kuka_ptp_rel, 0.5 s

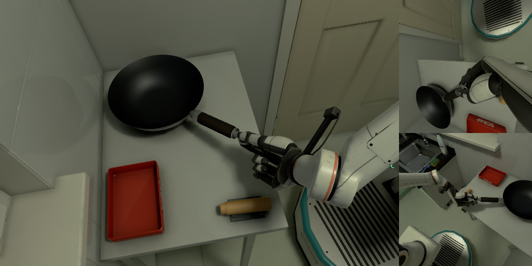R joints -4 16 121 143 -63 103, 553 -192 931, 49 -82 -28, -48 1 -88, 4, tips 22 54 177, 34 81 179, 9 79 178, -14 57 94, -30 56 85. Torso joints 465. Base. Camera 753 179 1611, -12 -53 -84, -94 33 -8

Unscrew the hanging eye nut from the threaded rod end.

PTP_REL {A1 -5.92, A2 17.84, A3 -7.79, A4 4.41, A5 -38.18, A6 -16.33}
GRIP(0.0)
SET_thumb({thumb_x 4.0, thumb_y 34.8, thumb_z -16.0})
SET_index({index_x -4.0, index_y -19.7, index_z -7.8})
SET_middle({middle_x -1.4, middle_y -18.0, middle_z -8.4})
SET_ring({ring_x 0.1, ring_y -0.1, ring_z -4.9})
SET_little({little_x 1.0, little_y 0.5, little_z -4.9})
